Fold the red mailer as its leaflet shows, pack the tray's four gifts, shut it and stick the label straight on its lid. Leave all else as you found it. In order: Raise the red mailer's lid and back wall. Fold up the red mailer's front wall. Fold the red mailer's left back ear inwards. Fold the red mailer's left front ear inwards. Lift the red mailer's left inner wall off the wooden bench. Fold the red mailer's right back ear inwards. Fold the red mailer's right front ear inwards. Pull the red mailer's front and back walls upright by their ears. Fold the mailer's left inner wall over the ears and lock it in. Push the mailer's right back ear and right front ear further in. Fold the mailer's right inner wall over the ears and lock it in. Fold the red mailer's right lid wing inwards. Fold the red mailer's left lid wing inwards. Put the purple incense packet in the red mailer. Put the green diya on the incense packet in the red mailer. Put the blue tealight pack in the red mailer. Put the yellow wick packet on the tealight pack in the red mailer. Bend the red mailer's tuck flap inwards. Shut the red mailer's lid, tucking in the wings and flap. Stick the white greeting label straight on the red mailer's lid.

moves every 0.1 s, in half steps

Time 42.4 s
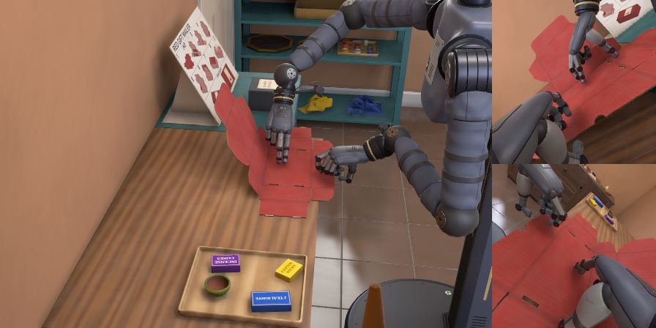C531 R529736667494600500489499401096t515489623i524604625m507604625r490540566l478539560e584655739 L560741636463593504592537490028t517483607i516424608m506456575r490460566l478461560e623714554

R500520500 L472514503e482500503
R502518501m499501501 L469502503
L470496502
L480486502500500497500
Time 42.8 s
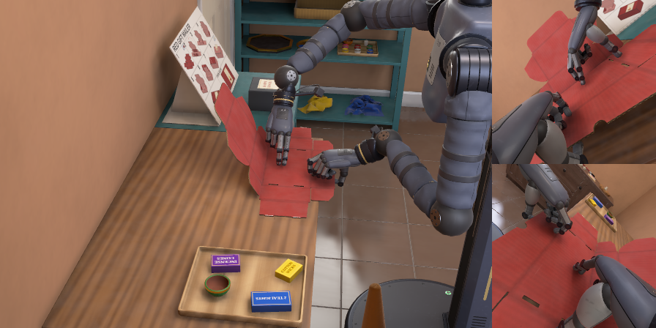C531 R528737667493600498489498401096t515488623i524604625m507604625r490540566l478539560e585656739 L554742637463593504592537490028t517483607i516424608m506456575r490460566l478461560e619714555

Rt499502500m498501501 L493480502501500496500
Rm498502501 L497476500499500494500
Rt499503501 L494474501498500493500t499499499
Rt500503501 L490470502499500492500
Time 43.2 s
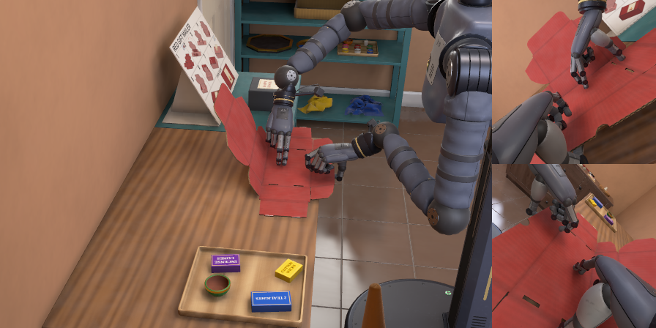C531 R528736667493600498489497401096t515488623i524604625m507603625r490540566l478539560e585656739 L553738637467594504594533490029t517484607i516424608m506456575r490460566l478461560e618715557

Rm498502502 L489470501499500492500
R500520503503498497500t500504501 L483470502500500490500
Rm498503502 L479472504500500490500
R503524503i500499500 L475474503500500490500
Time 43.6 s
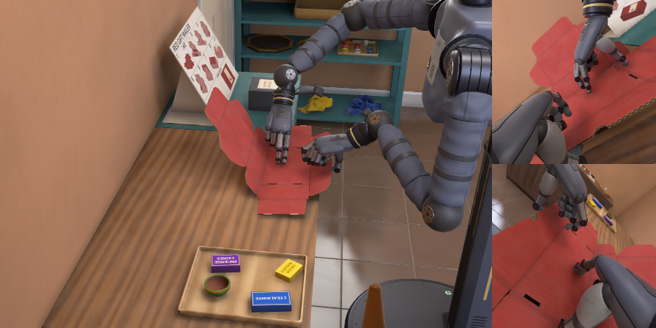C531 R528736667494600498489497401096t516488623i524605625m506603626r490540566l478539560e585656739 L551732637473596504596527490029t515484607i516424608m506456575r490460566l478461560e615715560

L470478502499500489500t501498498
Rt499504500 L468482505499500489500e466498524
Rt499505500i500501500m500504500 L465484505499500489500
Rt499505501 L463490504499498489500
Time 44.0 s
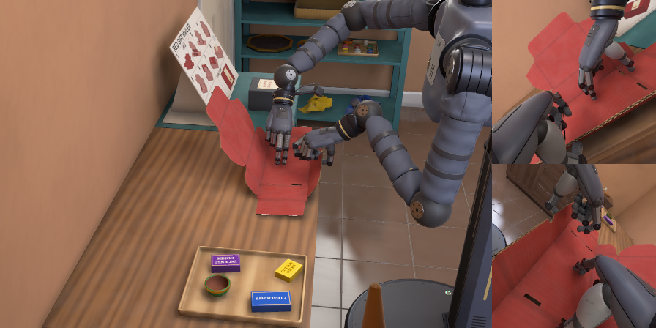C531 R528736667493600498489497401096t516489623i524604625m504604626r490540566l478539560e585656739 L545728637480598503597520489028t515483607i516424608m506456575r490460566l478461560e609715564

Rm502503500 L465494505499498489500
Rt498504501 L478496502499500492500
Rm503501500 L490498502
hold
